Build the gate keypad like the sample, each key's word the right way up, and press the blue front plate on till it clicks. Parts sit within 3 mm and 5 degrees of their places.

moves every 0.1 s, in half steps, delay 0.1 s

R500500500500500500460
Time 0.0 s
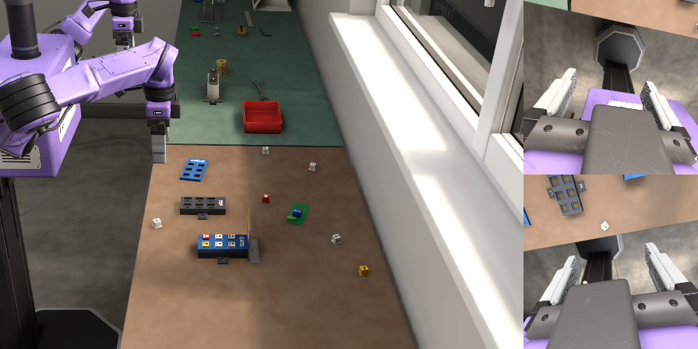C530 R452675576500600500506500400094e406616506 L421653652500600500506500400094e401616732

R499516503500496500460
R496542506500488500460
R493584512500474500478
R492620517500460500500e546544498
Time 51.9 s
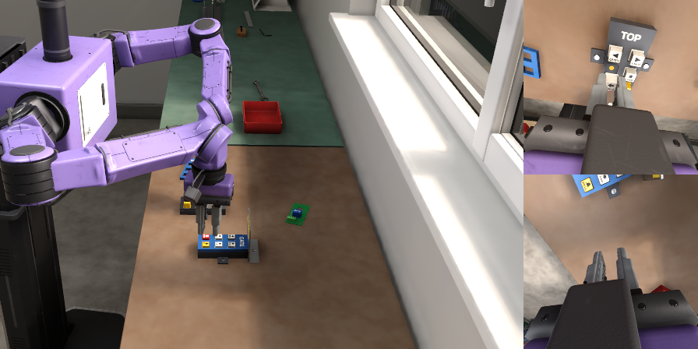C530 R483698531500600500599500488020e410642489 L471718606483598499505500400015e470645688

L500506500
L500518500
L500530500
L500536500
L500532500
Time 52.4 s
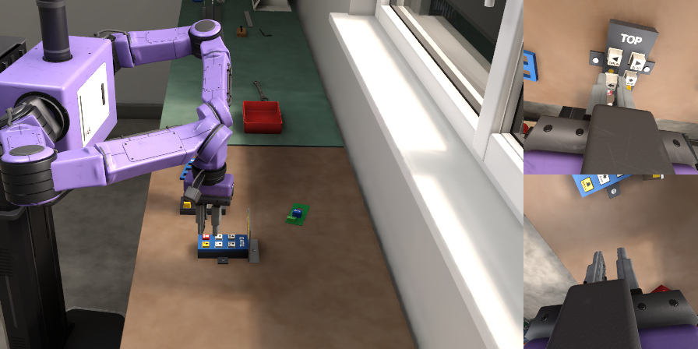C530 R483698531500600500599500488020e410642489 L471722606482598499505500400015e470647687

hold
hold
hold
hold
L500500500500500500510
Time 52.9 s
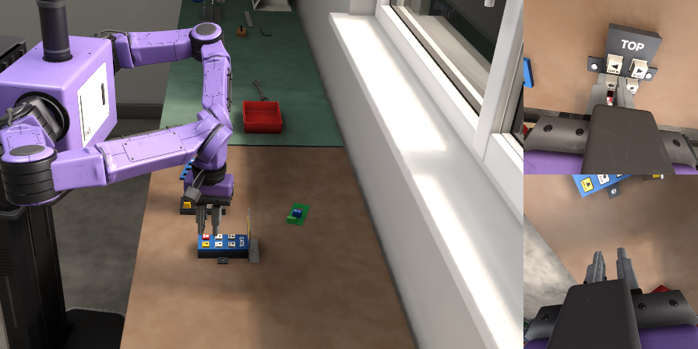C530 R483698531500600500599500488020e410642489 L471724606483598499505500400015e470648687

L500500500500500500505
hold
hold
L500488500500498500500
L501464502500496500500
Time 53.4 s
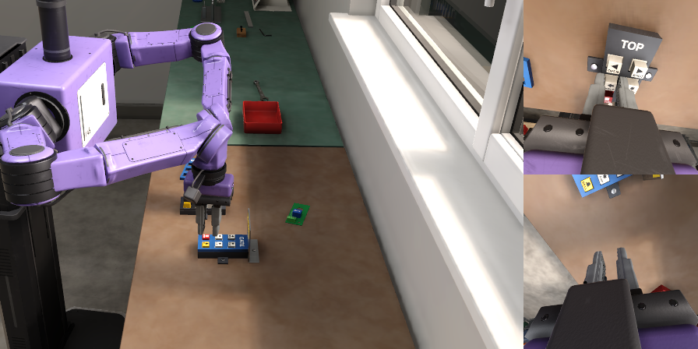C530 R483698531500600500599500488020e410642489 L471724606483598499505500400020e470648687

L498446523501476497500
L492438559501446493500
L486450593504416489500
L483466614506400488500
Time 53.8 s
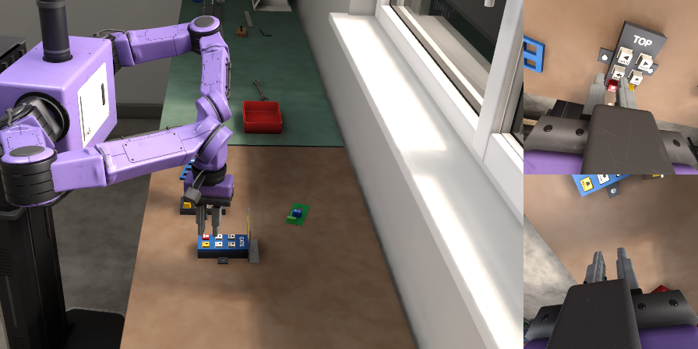C530 R483698530500600500599500488020e410642489 L471716611485599497522500403020e469644692

L481482619506392490500
L482492617508390489500e442506616
L482498617511390490500
L483502619512392492500
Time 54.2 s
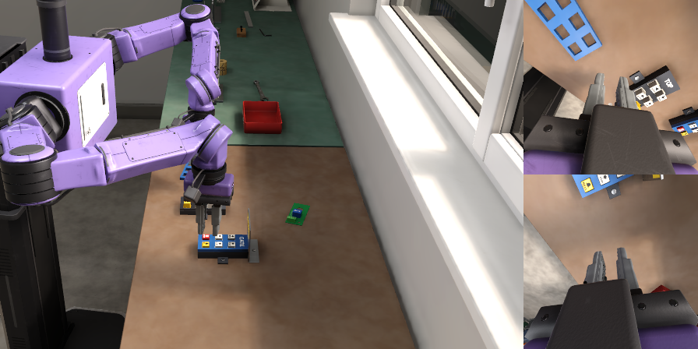C530 R483698531500600500599500488020e410642489 L468713632496600494579499438020e458643717

L483504614512402497500
L484506598510420498500
L488504572508446498500
L492504539506470499500
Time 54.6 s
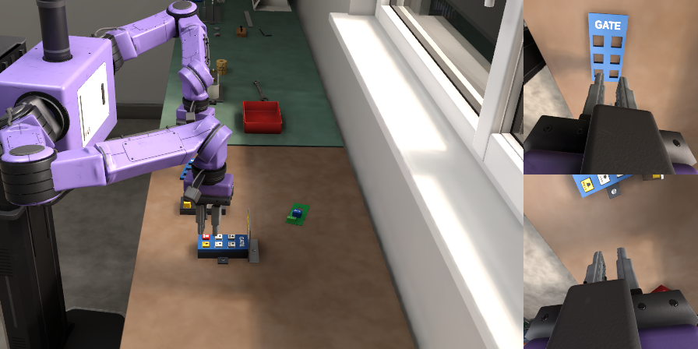C530 R483698531500600500599500488020e410642489 L465713649500600498598499483020e447645731

L497502517
hold
hold
hold
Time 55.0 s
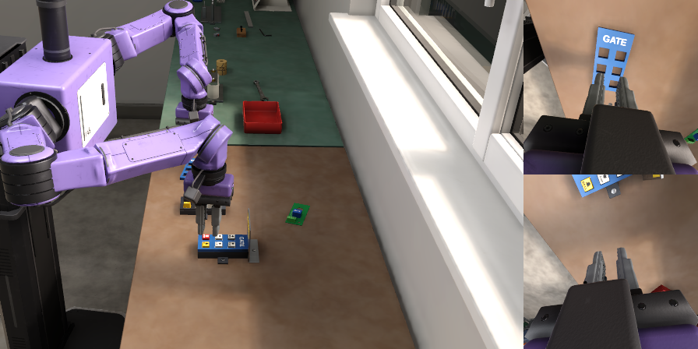C530 R483698531500600500599500488020e410642489 L465714651500600500599500488020e446645732

L499522503500502500540
L499544503500502500540
L499568503500500500540
L498576501500500500520
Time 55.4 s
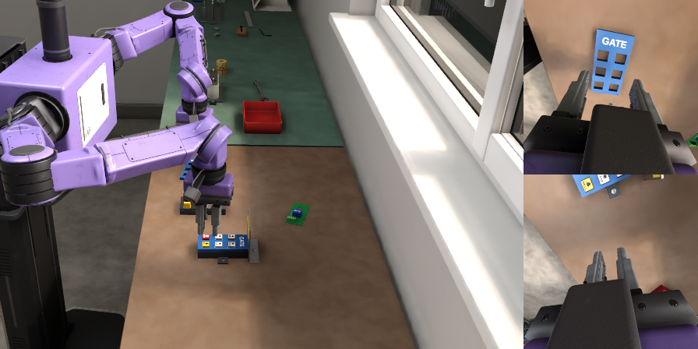C530 R483698531500600500599500488020e410642489 L465719651500600500599500488071e447647732

L498570501500500500500
L498556501
L498534501
hold
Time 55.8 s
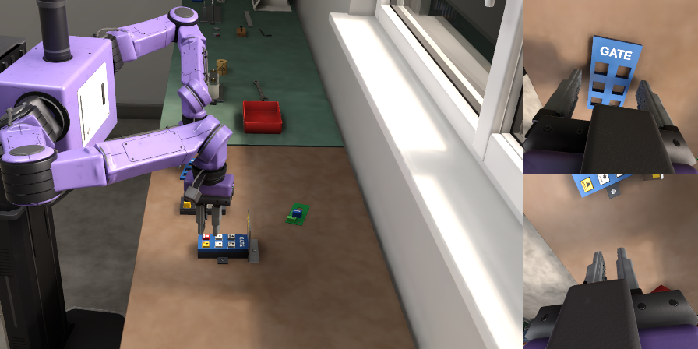C530 R483698531500600500599500488020e410642489 L464729651500600500599500488080e449651730

hold
hold
hold
L500500500500500500460
L500500500500500500460
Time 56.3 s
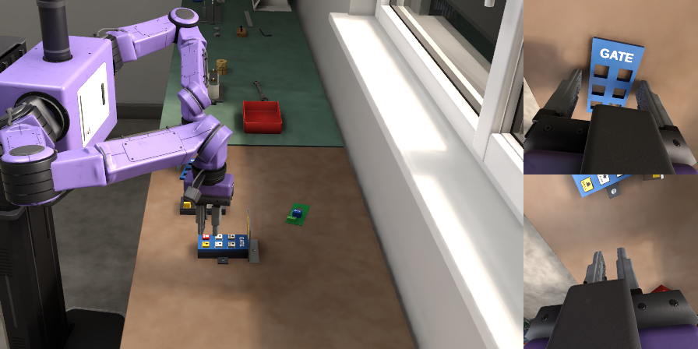C530 R483698531500600500599500488020e410642489 L464730651500600500599500487068e449651730

L500500500500500500460
L500500500500500500490
L500486500500502500490
L500460500500504500490
L507432481500522500500
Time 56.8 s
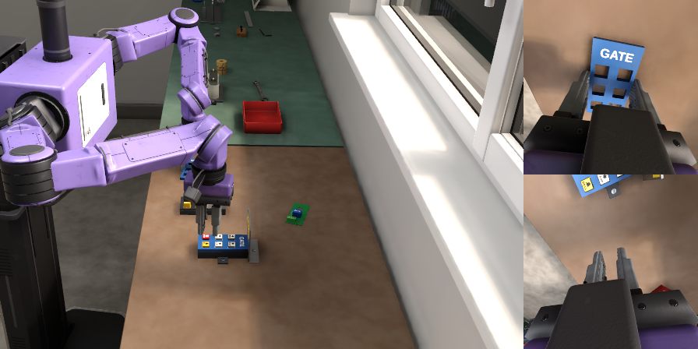C530 R483698531500600500599500488020e410642489 L464729651500600500599500487057e448650731

L513412448500552500500e529460464
L522416410500582500500
L529436378500604500500
L532462361500614500500
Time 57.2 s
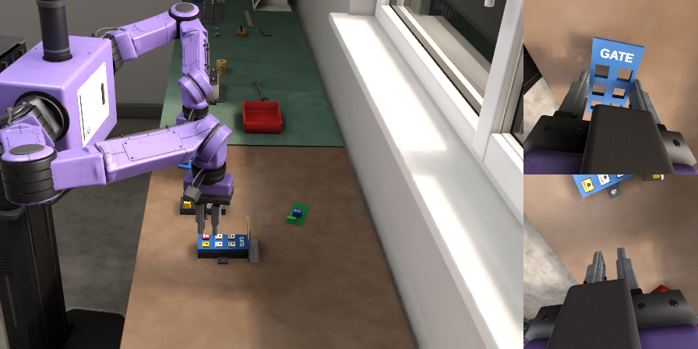C530 R483698531500600500599500488020e410642489 L466718645500600500594500465057e452645726

L533484354500618500500
L533498350498616501500
L535510349498614501500
L530524366498598501500
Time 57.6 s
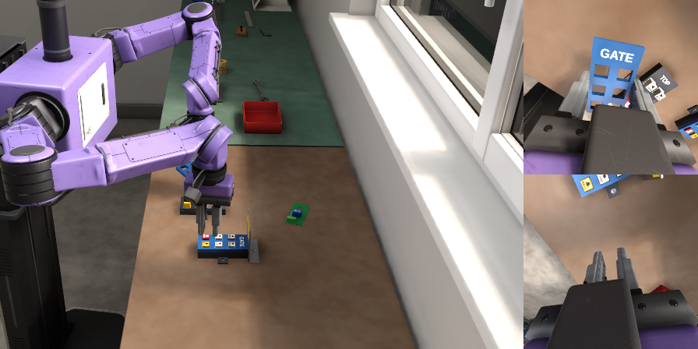C530 R483698531500600500599500488020e410642489 L472713619500600501546501411057e467639697

L523540399497572499500
L514542440497544499500
L508530474
L504514494
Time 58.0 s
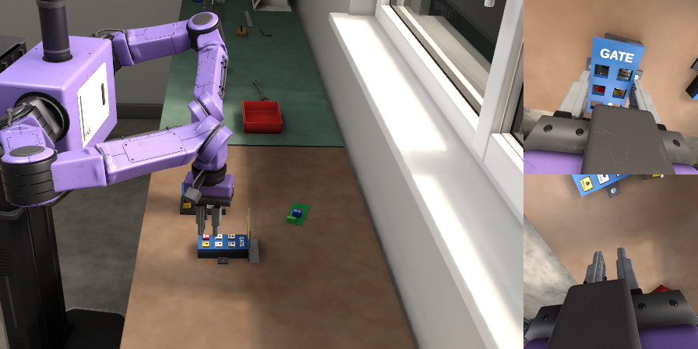C530 R483698530500600500599500488020e410642489 L476719603500600500507501400057e470641683

hold
hold
hold
L496502500
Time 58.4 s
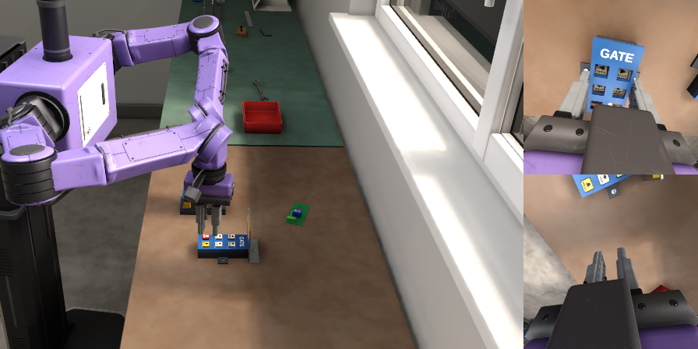C530 R483698531500600500599500488020e410642489 L476720602500600500506500400057e470642683

L491506500
L489508501
L494510501
L496514502
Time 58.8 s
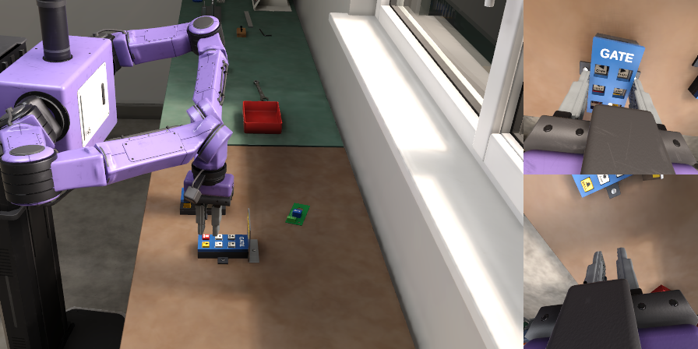C530 R483698531500600500599500488020e410642489 L475721602500600500506500400057e470642683

L498518501
L500520500
L500520500
L500514500
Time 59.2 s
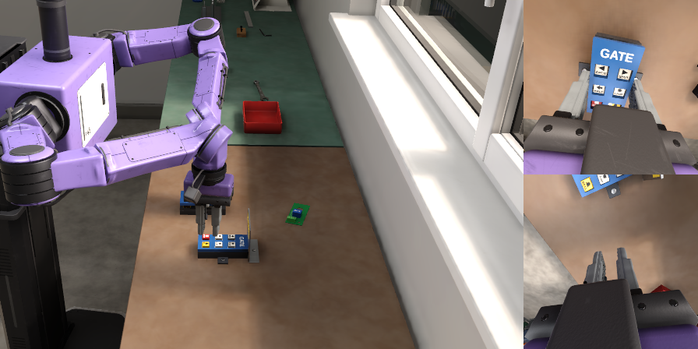C530 R483698531500600500599500488020e410642489 L474723602500600500506500400057e470643682

hold
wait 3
L500506500
L500510500
L500514500
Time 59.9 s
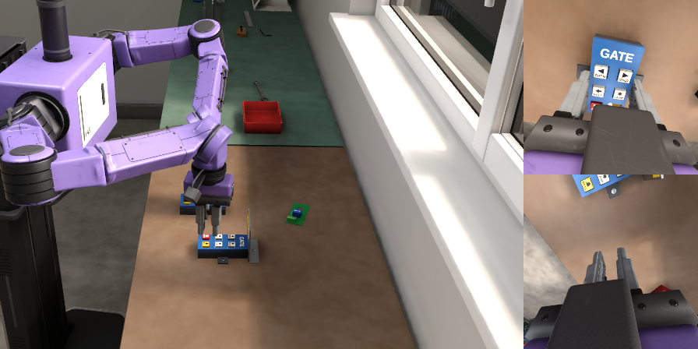C530 R483698531500600500599500488020e410642489 L474725602500600500506500400057e470644682

L500520500
L500522500
L501524502
L501526502
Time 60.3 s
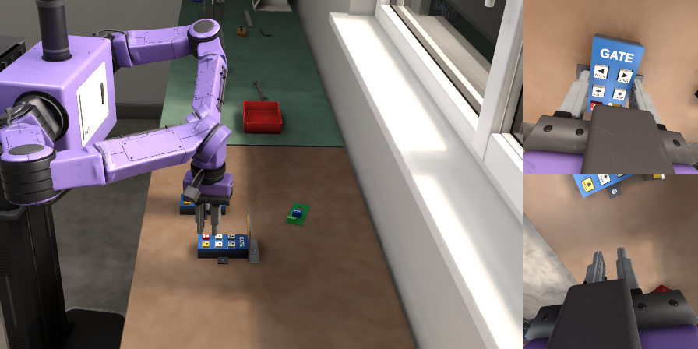C530 R482698531501600500599499488020e410642489 L474725602500600500506500400057e470644682

L501524502
L500516500
L500508500
L500504500
L500500500
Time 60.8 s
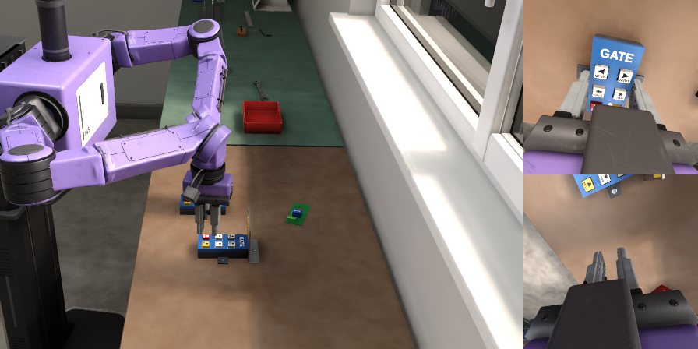C530 R482698531500600500599500488020e410642489 L474725602500600500506500400057e470644682

L500498500
hold
hold
L500498500500500500537
hold
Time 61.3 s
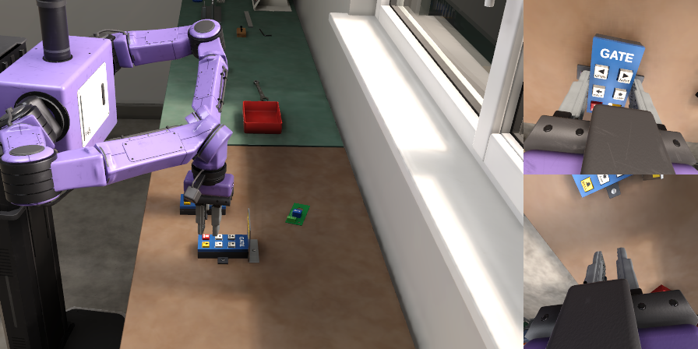C530 R483698531500600500599500488020e410642489 L474725602500600500506500400075e470644682

R500500500
hold
L500496500
L502476499
L503446501
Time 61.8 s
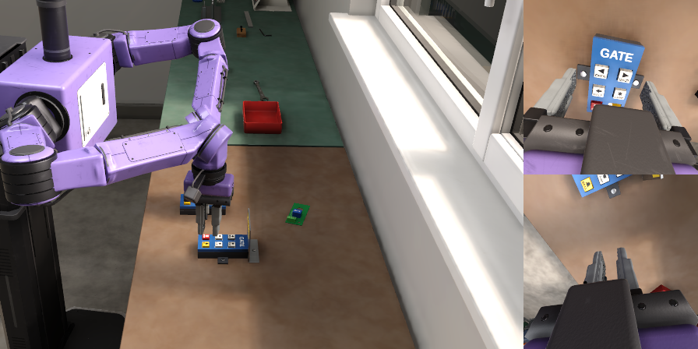C530 R483698531500600500599500488020e410642489 L474724602500600500506500400094e470644682

L504406500e489456514
L504378500e485446516
L504378500
L503398501
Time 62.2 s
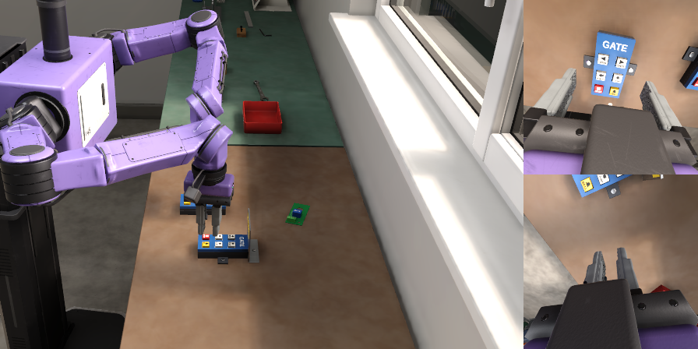C530 R483698531500600500599500488020e410642489 L475710602500600500506500400094e469638684

L501438502
hold
L500492500
hold
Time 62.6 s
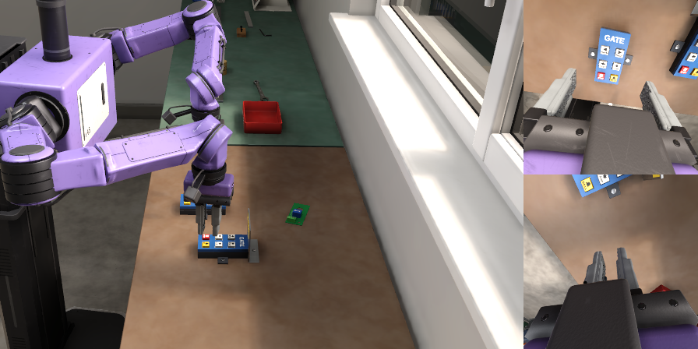C530 R483698531500600500599500488020e410642489 L475699603500600500506500400094e467632685

hold
hold
hold
hold
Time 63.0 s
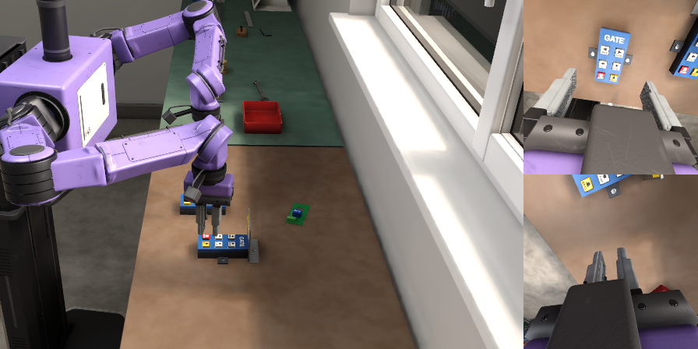C530 R483698531500600500599500488020e410642489 L475699602500600500506500400094e467632685

hold
hold
hold
hold
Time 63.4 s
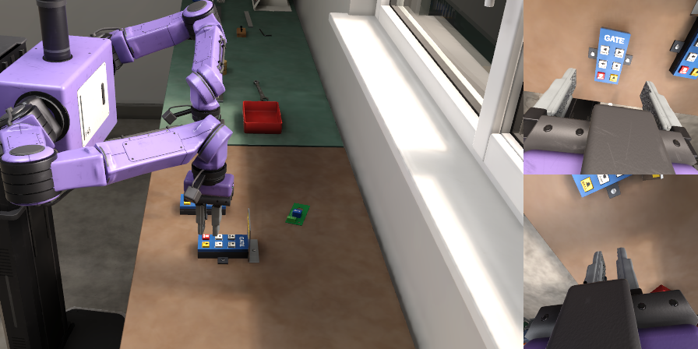C530 R483698531500600500599500488020e410642489 L475699602500600500506500400094e467632685

done
